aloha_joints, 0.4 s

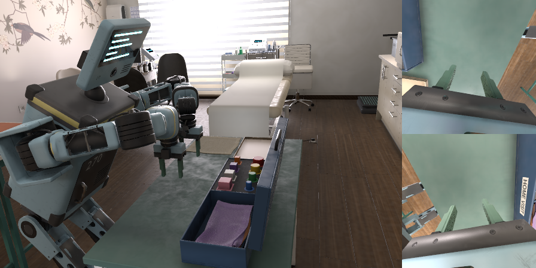R joints 133 2 -100 107 -80 77 14, 358 67 106, 0 0 -100, 100 -3 0, 59. L joints 135 69 -106 137 -87 85 -24, 360 280 105, 0 0 -100, -100 3 0, 59. Torso joints 376. Base. Camera 840 -1024 654, -29 90 -32, 95 29 -7
[2.362, 1.196, -1.857, 2.389, -1.517, 1.482, -0.424, 0.53, 2.316, 0.029, -1.751, 1.861, -1.389, 1.346, 0.247, 0.54, 0.376, 0.000, 0.000, 0.000]

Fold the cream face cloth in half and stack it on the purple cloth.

[2.362, 1.197, -1.857, 2.389, -1.517, 1.482, -0.425, 0.53, 2.316, 0.028, -1.751, 1.860, -1.388, 1.347, 0.247, 0.54, 0.376, 0.000, 0.029, 0.000]
